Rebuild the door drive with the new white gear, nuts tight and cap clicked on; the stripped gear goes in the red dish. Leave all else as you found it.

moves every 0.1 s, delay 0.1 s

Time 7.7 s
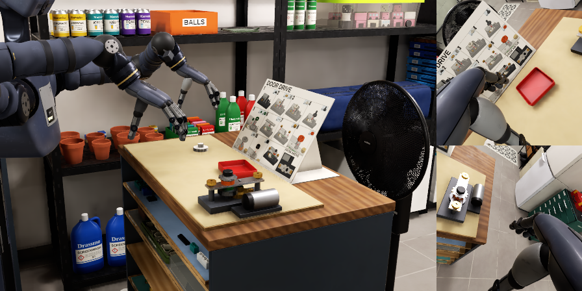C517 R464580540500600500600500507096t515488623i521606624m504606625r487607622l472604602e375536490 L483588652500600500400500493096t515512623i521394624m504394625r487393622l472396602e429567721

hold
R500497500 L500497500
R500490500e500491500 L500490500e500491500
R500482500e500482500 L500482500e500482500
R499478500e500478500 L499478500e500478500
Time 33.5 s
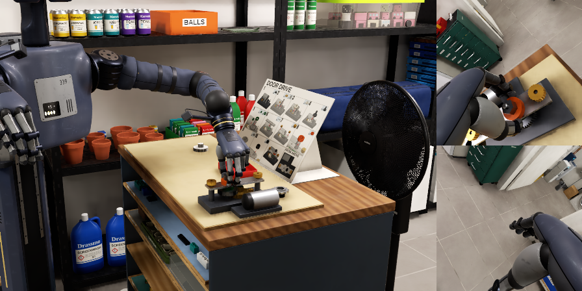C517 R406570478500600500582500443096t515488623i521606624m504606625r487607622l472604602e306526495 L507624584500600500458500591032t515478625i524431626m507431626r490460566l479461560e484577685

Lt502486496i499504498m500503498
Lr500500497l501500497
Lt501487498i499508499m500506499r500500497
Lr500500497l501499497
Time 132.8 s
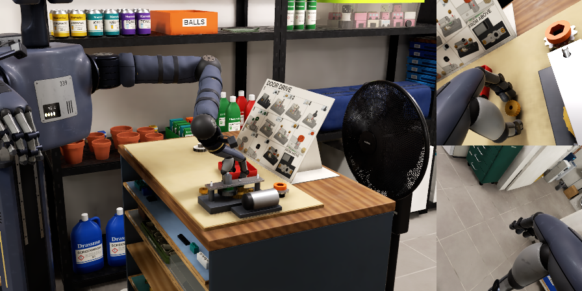C517 R407570478500600500582500443096t515488623i521606624m504606625r487607622l472604602e306526496 L512640615500600500425500434038t515480624i524427626m507427625r490460563l478460557e491561673

L500475496500508500500r500500502l501500501
L500471490500518500500t500503500i500497500m500496500r500500502l501500501e497484509
L500473483500531500500t500506500i500494500m500494500e495485513
L500478478500541500500l500501501e494488517
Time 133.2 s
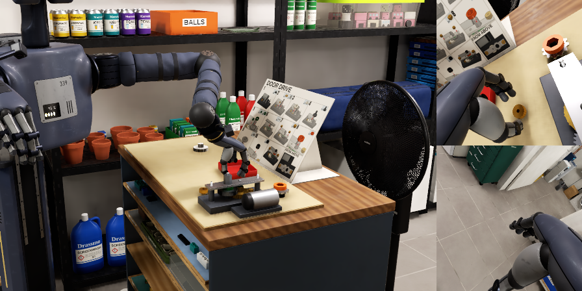C517 R407570478500600500582500443096t515488623i521606624m504606625r487607622l472604602e306526496 L512628612500600500414500449042t515482624i524425626m507424626r490460566l479460559e489556677

L499480476500546500500e492490519
L500480475500547500500
L500482475500547500500
L500480474500547500500
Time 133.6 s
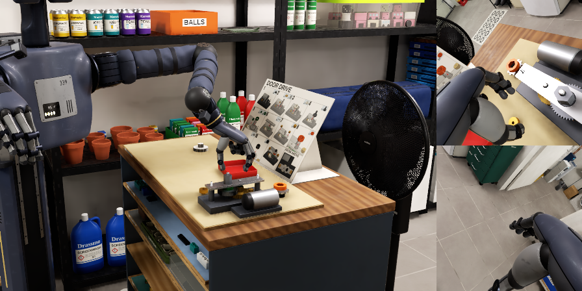C517 R406570478500600500582500443096t515488623i521606624m504606625r487607622l472604602e306526496 L512620602500600501401500514050t515486624i524421626m507421626r490460566l479461559e486552685

L500482475500547500500e493493513
L500485475499547501500
L500492476499544501500
L501500479499539500500
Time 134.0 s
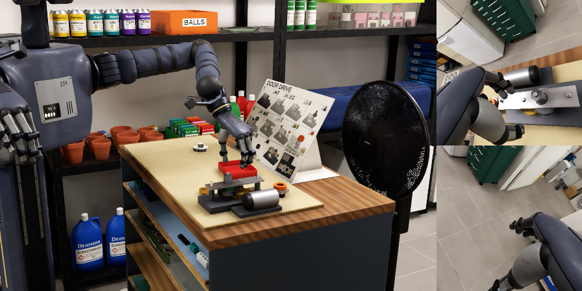C517 R406570478500600500582500443096t515488623i521606624m504606625r487607622l472604602e306526496 L511613591500600501434499575050t515486624i524421626m507421626r490460566l478461559e485550687

L501510487499524500500
L501514495499509501500
L500510499
hold
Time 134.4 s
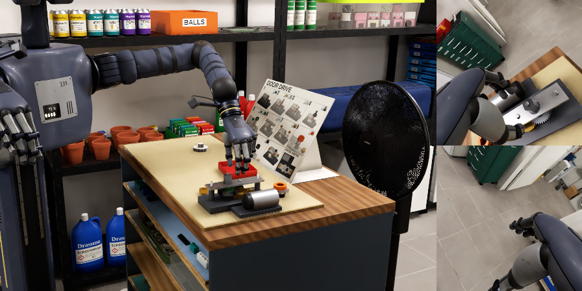C517 R407570478500600500582500443096t515488623i521606624m504606625r487607622l472604602e306526496 L512617586500600501458499591050t515486624i524421626m507421626r490460566l478461559e486552685

hold
hold
L500510500
L500520501499499500500
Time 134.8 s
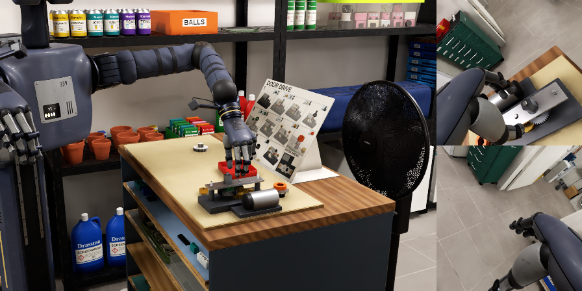C517 R406570478500600500582500443096t515488623i521606624m504606625r487607622l472604602e306526496 L512618586500600500458500591050t515486624i524421626m507421626r490460566l478461559e486552685

L501523501e502504496
L501520500
L500512499
hold
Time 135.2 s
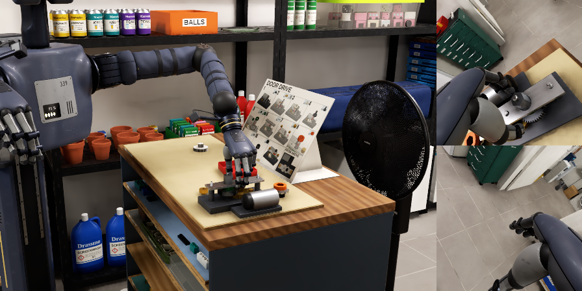C517 R407570478500600500582500443096t515488623i521606624m504606625r487607622l472604602e306526496 L512627586500600500458500591050t515486624i524421626m507421626r490460566l478461559e487554683

hold
Lt500494500i500505500m500505500
Lt500486500i500512500m500512500
Li500513500m500512500
Li500506500
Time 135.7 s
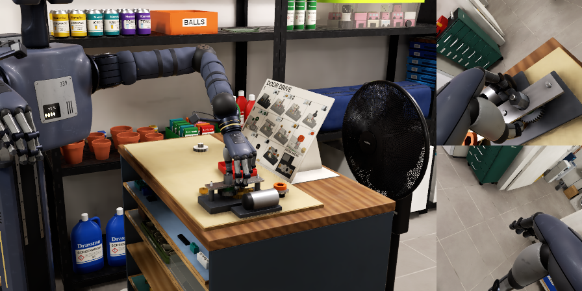C517 R407570478500600500582500443096t515488623i521606624m504606625r487607622l472604602e306526496 L512627586500600500457500590034t515478625i524429626m507429626r490460566l478461559e487554684

Lt501496499i499501499m500500499
Lt501489497i499503498m499502498r500500497l500499498
Lt502483495i499506498m499506497l501500497
L500500500t502485496i499507498r500500497l501499497
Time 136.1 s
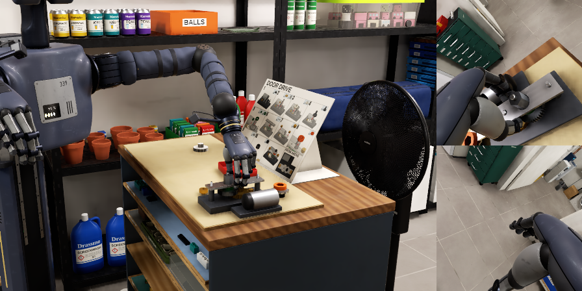C517 R407570478500600500582500443096t515488623i521606624m504606625r487607622l472604602e306526496 L512627586500600500457500590032t515476624i524430625m506429625r490460564l479460557e487554684

Lt502483496i499510498m500509497r500500497l501499498
Lt501483496r500500497l500500498
Lr500500497l500500498
Lr500500497l500500498
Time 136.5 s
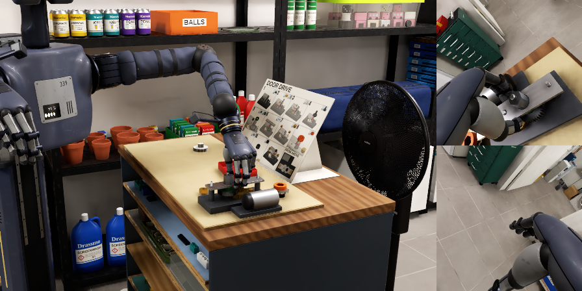C517 R407570478500600500582500443096t515488623i521606624m504606625r487607622l472604602e306526496 L512627586500600500457500590031t515476624i524430625m506430625r490460560l479460555e487554684

hold
L500498500r500499498l500499498
L500492500
L500486500
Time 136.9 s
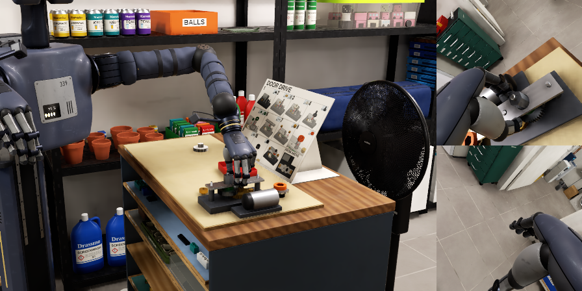C517 R407570478500600500582500443096t515488623i521606624m504606625r487607622l472604602e306526496 L512626586500600500457500590031t515476624i524430625m506430625r490459558l478459552e487554684

L500482500r499499499l500499499
L499480500
L499480500
L499481501r500499499
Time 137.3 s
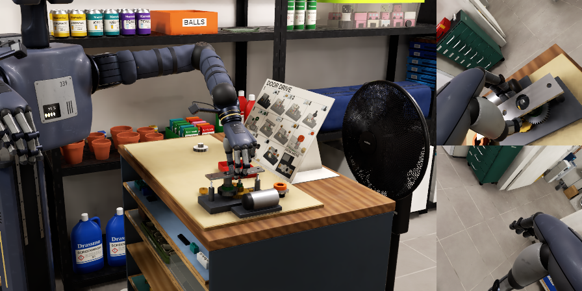C517 R407570478500600500582500443096t515488623i521606624m504606625r487607622l472604602e306526496 L512617586500600499457501590031t514476624i524430625m506430625r490458557l478458551e486552685

L498482505
L495486512
L488500525
L482514537
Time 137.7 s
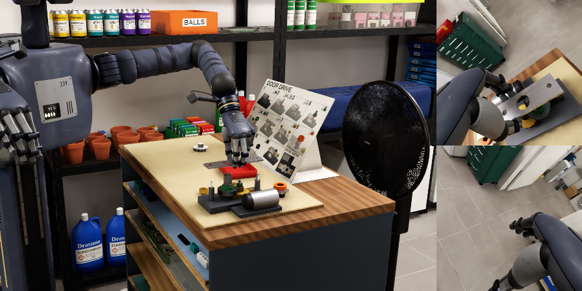C517 R407570478500600500582500443096t515488623i521606624m504606625r487607622l472604602e306526496 L509613592500600500457500591031t514476624i524430625m506430625r490458556l478458551e483552692

L481522541
L482522538
L486517529
L491511519
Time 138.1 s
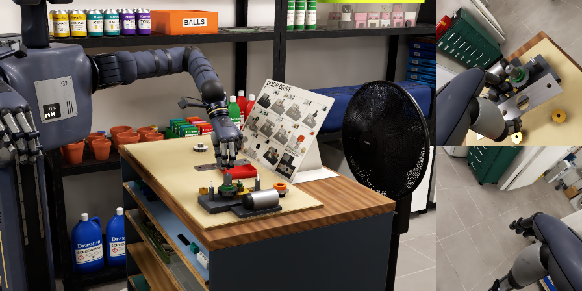C517 R407570478500600500582500443096t515488623i521606624m504606625r487607622l472604602e306526496 L502622608500600499457501590031t514476624i524430625m506430625r490458556l478458551e473558706

L495506509
hold
hold
hold
L500508500501501500500
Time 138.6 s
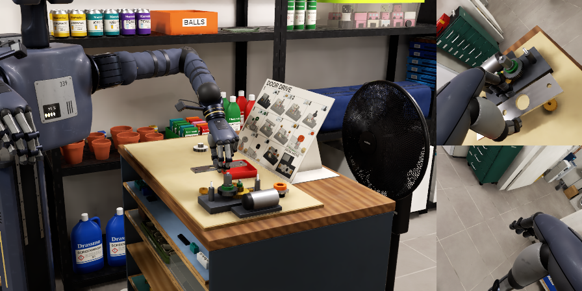C517 R407570478500600500582500443096t515488623i521606624m504606625r487607622l472604602e306526496 L501623610500600500457500591031t514476624i524430625m506430625r490458556l478458551e471559708

L500518501
L500527501e504501495
L500529501e505501493
L500524500e505501494
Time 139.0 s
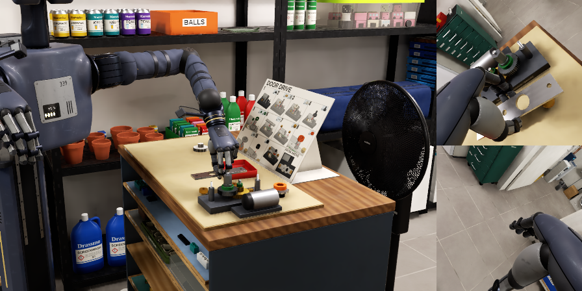C517 R407570478500600500582500443096t515488623i521606624m504606625r487607622l472604602e306526496 L501632610500600501458500591031t514476624i524430625m506430625r490458556l478458551e473559706

L500517500
L500508500
hold
hold
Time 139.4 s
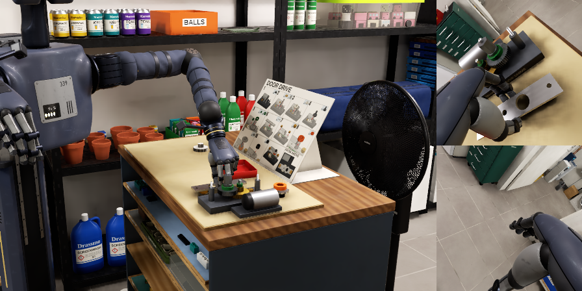C517 R407570478500600500582500443096t515488623i521606624m504606625r487607622l472604602e306526496 L501638610500600500458500591031t514476624i524430625m506430625r490458556l478458551e474560705

Lt501487497i499507499m500506498
Lt500496499i500502499m500502499
Lt500501500i500499500m500499500
Lt500502500i500498500m500498500
Lt500503500i500497500m500497500
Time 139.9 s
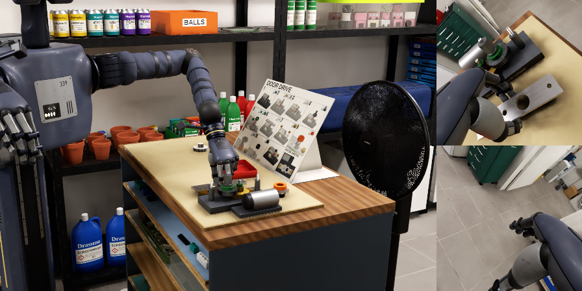C517 R407570478500600500582500443096t515488623i521606624m504606625r487607622l472604602e306526496 L501638610500600500458500591035t514478624i524429625m507428625r490458556l478458551e474560705

Lt500504500i500496500m500496500
Lt500507500i500493500m500493500r500500503l501502503
Lr500501504l500501503
Lt501503500r500500505l500502505
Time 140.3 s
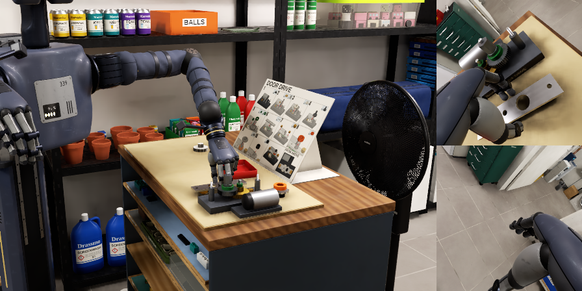C517 R407570478500600500582500443096t515488623i521606624m504606625r487607622l472604602e306526496 L501638610500600500458500591048t514485624i524422625m507422625r490458559l478459554e474560705

Lr500500504l500501503
L500499500r500500503l500500503
L500491500r500500502l501500502
L500480499t500495500i500504500m500504500r500501504l501501503
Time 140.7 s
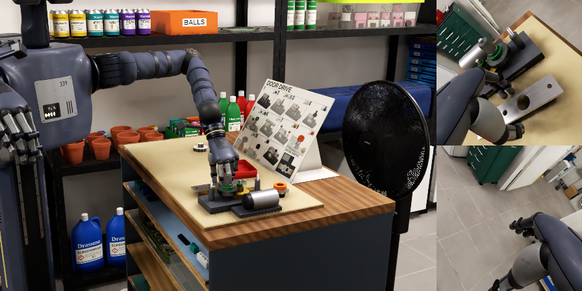C517 R407570478500600500582500443096t515488623i521606624m504606625r487607622l472604602e306526496 L501636610500600500458500591050t515486624i524421625m507421625r490458563l478460558e474560705

L504471492t500491500i500505500m500510500
L510465484t500495500i500505500m500505500r500501502
L519460471t500496500i500505500m500505500
L525459462t500497500i500505500m500503500e523482467
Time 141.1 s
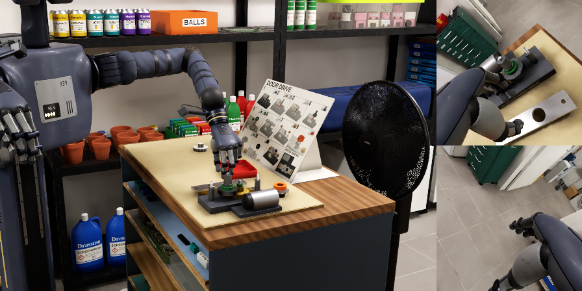C517 R406570478500600500582500443096t515488623i521606624m504606625r487607622l472604602e306526496 L505622604500600500458500591036t515479624i524427625m507428625r490460566l479461560e477556701

L527468459t500501500i500501500m500501500e524481461
L524481463t500495499i499503499m500503499r500500499l500500499e520485463
L515500477t500498500i500501500m500501500r500500499l500499500
L506516491t500495500i500503500m500502500l500500499
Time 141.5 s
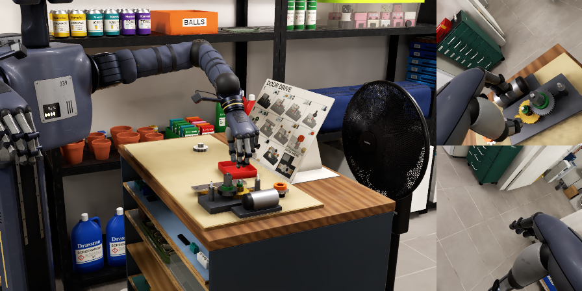C517 R407570478500600500582500443096t515488623i521606624m504606625r487607622l472604602e306526496 L515614588500600501458499591029t515475624i524431625m507431625r490460566l479461559e485550687

L501522499t501490498i499505499m499505499r500500497l500499498
L500519501t500501500i500500501m500499500r500500501l501500500
L500511501i500498501m500498501
Lm500497501r500500502l500500501
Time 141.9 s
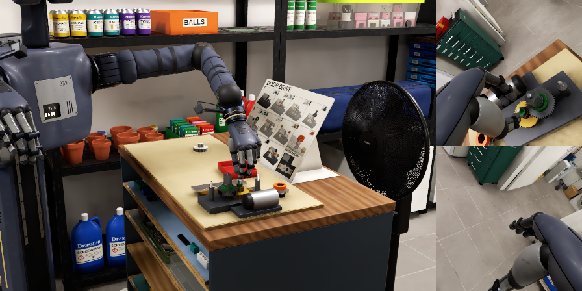C517 R407570478500600500582500443096t515488623i521606624m504606625r487607622l472604602e306526496 L515621588500600501458499591026t515473624i524432626m506432625r490460566l479461559e486553685

L500500500
hold
L500501500
L501507500
L501513500
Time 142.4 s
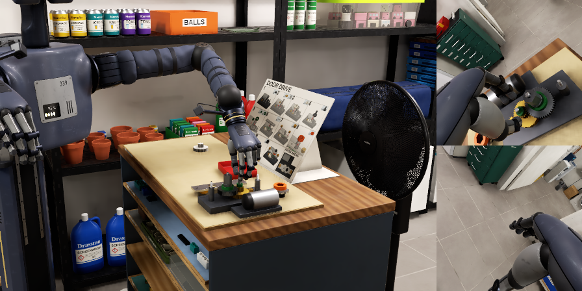C517 R407570478500600500582500443096t515488623i521606624m504606625r487607622l472604602e306526496 L515622588500600500458500591029t515475624i524431626m506431625r490460566l478461559e486553685

L500516501
L499515501
L499509500
hold
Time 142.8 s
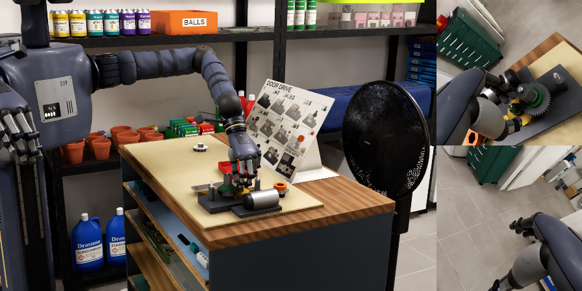C517 R407570478500600500582500443096t515488623i521606624m504606625r487607622l472604602e306526496 L515628588500600500458500591029t515475624i524431626m506431625r490460566l478461559e487555684

L500500500
Lt500496500i500506499m500504500
Lt500489500i500507499m500511500
Lt500490500i500506500m500505500
Lt500496500i500504500m500506499
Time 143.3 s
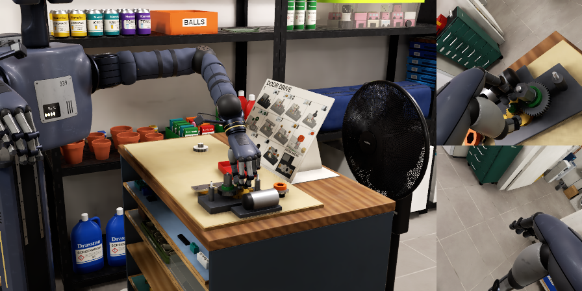C517 R407570478500600500582500443096t515488623i521606624m504606625r487607622l472604602e306526496 L515628588500600500458500591016t515469624i524437625m506438626r490460566l478461559e487555684

Li500502500m500501500
Lt500497499m500503499r500500499
Lt501492498i499502499m500504499r500500497l501500498
Lt501491497i499503498m500505498
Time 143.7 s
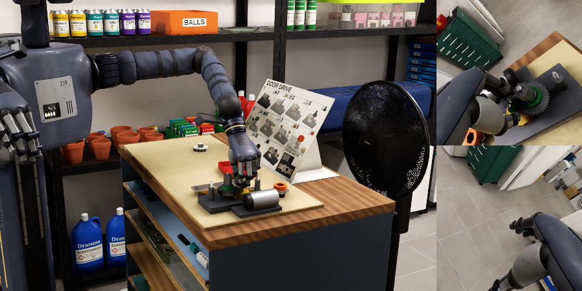C517 R407570478500600500582500443096t515488623i521606624m504606625r487607622l472604602e306526496 L515628588500600500458500591012t515466624i524439625m506440625r490460566l478461559e487555684

Li500504499r500500497l501500497
Lt500493498i500504499r500500497
Lr500500497l500500498
Lr500500497l500500498
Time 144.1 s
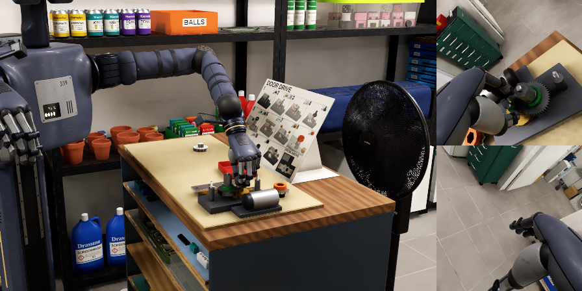C517 R407570478500600500582500443096t515488623i521606624m504606625r487607622l472604602e306526496 L515628588500600500458500591010t515465624i524440625m506441625r490460562l479460556e487555684

Lt501492498r500500497l500500498
L500498500l500499498
L500491500i499504499r500499498l500499498
L500483500m500504499l500499498
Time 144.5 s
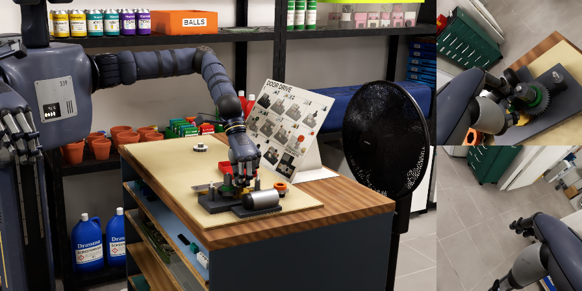C517 R407570478500600500582500443096t515488623i521606624m504606625r487607622l472604602e306526496 L515628588500600500458500591010t515465624i524440625m506441625r490460558l479460553e486555685

L500476500e497489505
L501473500r499499499l500499499
L506474503
L514480507
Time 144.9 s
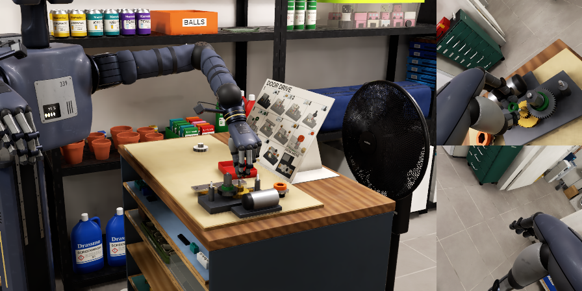C517 R406570478500600500582500443096t515488623i521606624m504606625r487607622l472604602e306526496 L515617588500600500458500591010t516465624i523440625m506442625r490459557l478459551e485551686

L525493512r500499499
L531506515
L524514511
L513515506
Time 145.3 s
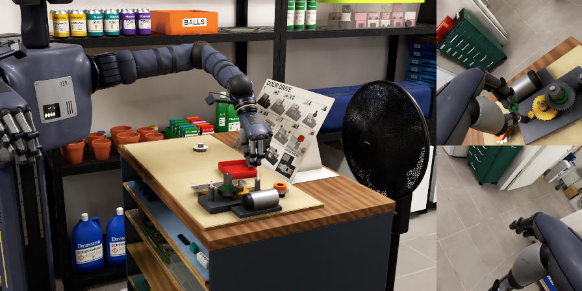C517 R407570478500600500582500443096t515488623i521606624m504606625r487607622l472604602e306526496 L526616594500600500458500591010t516465624i523440625m506442625r490458556l478458551e485553687

L504510502
hold
hold
hold
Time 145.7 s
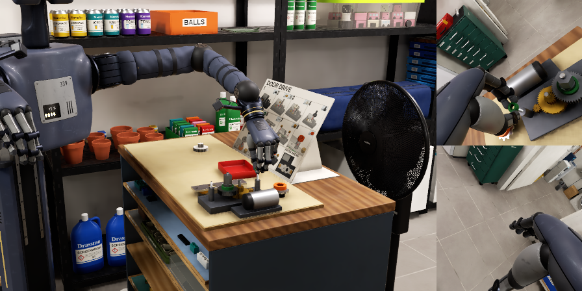C517 R406570478500600500582500443096t515488623i521606624m504606625r487607622l472604602e306526496 L528619594500600500458500591010t516465624i523440625m506442625r490458556l478458551e485554687

hold
L500502500499499500500
L499504501
L499505501
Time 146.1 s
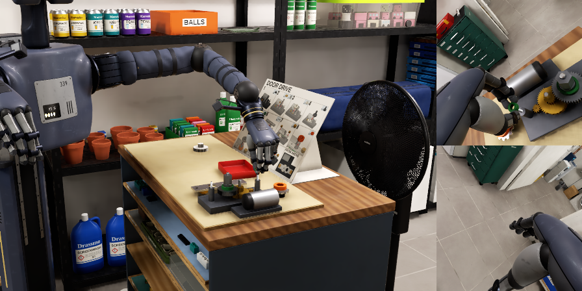C517 R407570478500600500582500443096t515488623i521606624m504606625r487607622l472604602e306526496 L528620594500600500458500591010t516465624i523440625m506442625r490458556l478458551e485554687

L500505500
L500505500
L500505500
L500505500e501499498
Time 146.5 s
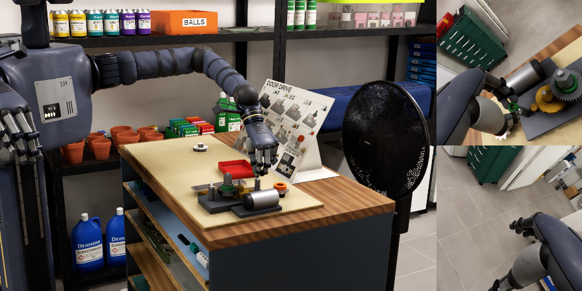C517 R407570478500600500582500443096t515488623i521606624m504606625r487607622l472604602e306526496 L528622594500600499457500591010t516465624i523440625m506442625r490458556l478458551e485555687

L500505500e501499498
L500505500e501500498
L499506500t499492498m500505498r500499499
L500505500
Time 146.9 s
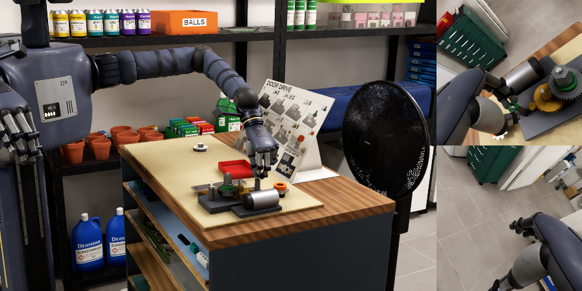C517 R407570478500600500582500443096t515488623i521606624m504606625r487607622l472604602e306526496 L528625594500600499457500591009t515465624i523440625m507442625r490457556l478458551e486555686

L500504500
L500503500t500493498i500503499m499503498
hold
Lt501491497i500504499m500503499
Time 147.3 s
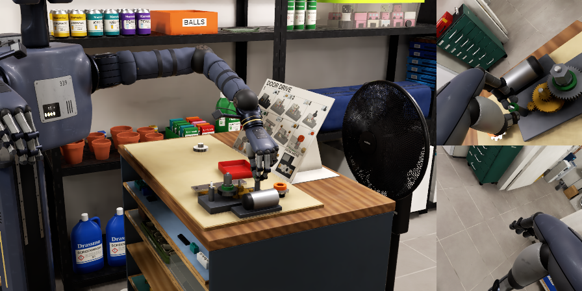C517 R406570478500600500582500443096t515488623i521606624m504606625r487607622l472604602e306526496 L528626594500600499458501591009t515465624i524440625m506442624r490457556l478458551e486555686

hold
Lt500493498i499503499
Lt500498500i499501500m500501500
Lt500501500i500499500m499499500
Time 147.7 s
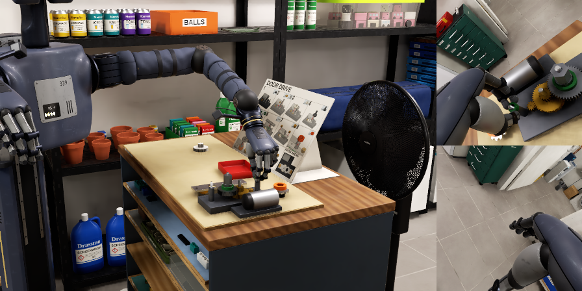C517 R406570478500600500582500443096t515488623i521606624m504606625r487607622l472604602e306526496 L528626594500600499458501591010t515466624i524440625m506442624r490457556l478458551e486555686

Lt500502500i500498500m499498500
Lt500503500i500496500m500496500
Lt500504500i500495500m500496500
Lt500507500i500494500m500492501r500502504l501502502
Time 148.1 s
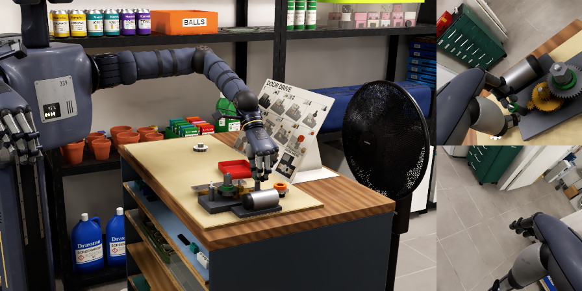C517 R407570478500600500582500443096t515488623i521606624m504606625r487607622l472604602e306526496 L528626594500600500458500591017t515469624i524436625m506438624r490457556l478458551e486555686

Ll501502505
Lr500502507l501502505
Lm501498500r500500504l500501502
L500498500r500500502l500500502
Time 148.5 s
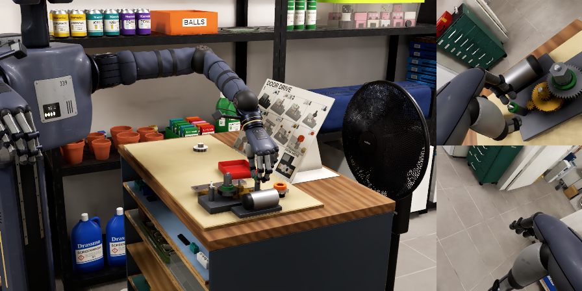C517 R407570478500600500582500443096t515488623i521606624m504606625r487607622l472604602e306526496 L528626594500600499458500591028t515475624i524432625m506432625r490459562l479461556e486555686

L500490500r500500502l500500502
L499481500r500501503
L496475499r500500502l500500502
L490473496t500504500i500496500m500496500r500500502
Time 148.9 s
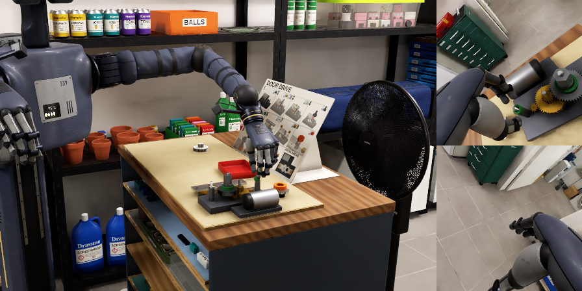C517 R407570478500600500582500443096t515488623i521606624m504606625r487607622l472604602e306526496 L528621594500600499458501591028t515475624i524432625m507431625r490460565l479461558e485554687

L475478487t500513500i500487500m500487500
L459487479t500518500i500482500m500482500e501489495
L455494478e502489493
L461499481
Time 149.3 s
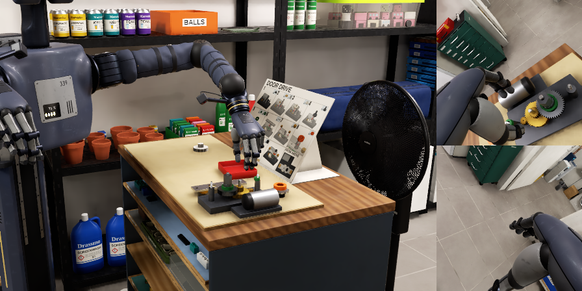C517 R406570478500600500582500443096t515488623i521606624m504606625r487607622l472604602e306526496 L513613587500600499457501591062t515491624i524414625m507414625r490460566l478461559e485549686

L477509488
L492518495
L499521499
L500518500
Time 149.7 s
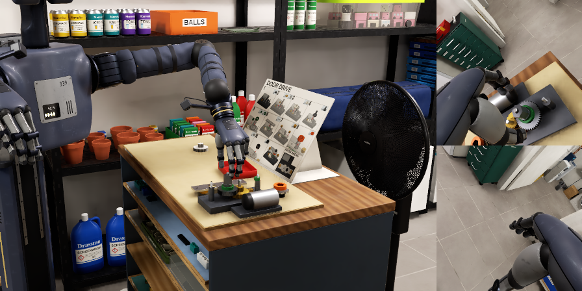C517 R407570478500600500582500443096t515488623i521606624m504606625r487607622l472604602e306526496 L507619584500600500457500590066t515494624i524413625m507413625r490460566l478461559e487551684

L499510500
hold
L500500501
hold
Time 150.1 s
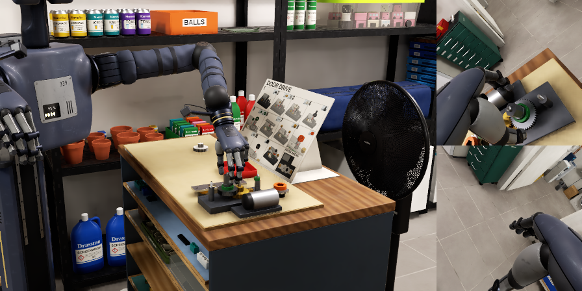C517 R406570478500600500582500443096t515488623i521606624m504606625r487607622l472604602e306526496 L506621584500600500458500591066t515494624i524413625m507413625r490460566l478461559e487552683

L500502501
L500510501
L501518501501501500500
L501521501
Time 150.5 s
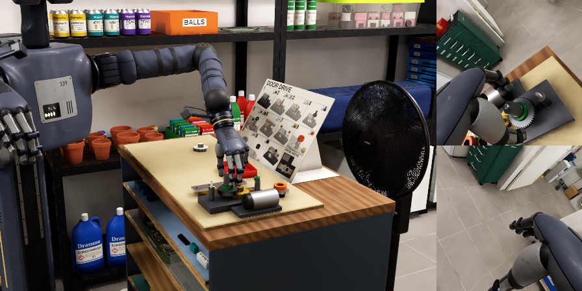C517 R406570478500600500582500443096t515488623i521606624m504606625r487607622l472604602e306526496 L507625584500600500458500591066t515494624i524413625m507413625r490460566l478461559e487554683

L500520501
L500512500
hold
L500500500
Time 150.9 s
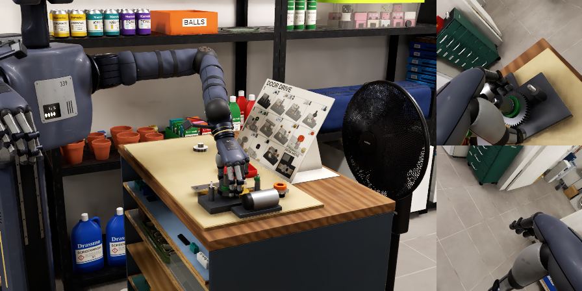C517 R407570478500600500582500443096t515488623i521606624m504606625r487607622l472604602e306526496 L507631584500600500458500591066t515494624i524413625m507413625r490460566l478461559e488556682

Lt500495500i500505500m500504500
Lt500487500i500513500m500512500
Lt500487500i500512500m500512500
Lt500490500i500507500m500511500
Lt501495499i499502499m499500499r500500499
